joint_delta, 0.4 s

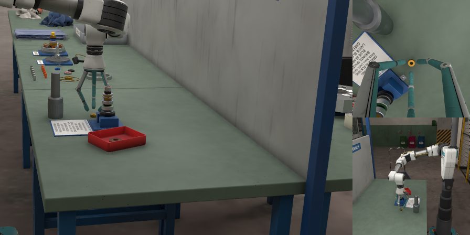R joints 79 7 -101 82 -100 76 -118, 441 127 37, 0 0 -100, 96 28 0, 38, tips 0 -25 199, 22 12 199, -23 13 200. Torso joints 417. Base. Camera -57 -1966 610, 36 89 -27, 93 -36 5

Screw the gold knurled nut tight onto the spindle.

R487496492486491488495501t500500499i500500499m500500500 B500500500
